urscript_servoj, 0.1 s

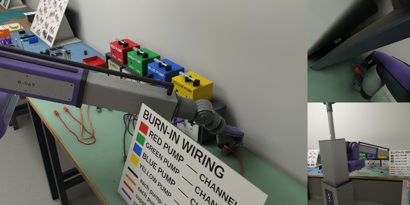R joints 6 73 262 11 -33 -45, 880 -77 797, 14 -29 -95, 90 43 0, 0, tips 18 38 103, 19 59 102, 7 32 75, -8 28 68, -16 30 59. Torso joints 704. Base. Camera 443 -879 1530, 16 84 -51, 98 -19 -1
servoj([0.1124, 1.2805, 0.262, 0.1863, -0.5750, -0.7897])
rq_move(255)
set_thumb([0.018, 0.038, 0.103])
set_index([0.019, 0.059, 0.102])
set_middle([0.007, 0.032, 0.075])
set_ring([-0.008, 0.028, 0.068])
set_little([-0.016, 0.030, 0.059])
set_torso([0.704])
set_base([0.000, 0.000, 0.0000])

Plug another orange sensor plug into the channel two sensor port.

servoj([0.1142, 1.2829, 0.260, 0.1863, -0.5785, -0.7915])
rq_move(254)
set_thumb([0.019, 0.047, 0.098])
set_index([0.020, 0.052, 0.100])
set_middle([0.007, 0.031, 0.072])
set_ring([-0.008, 0.028, 0.064])
set_little([-0.016, 0.031, 0.057])
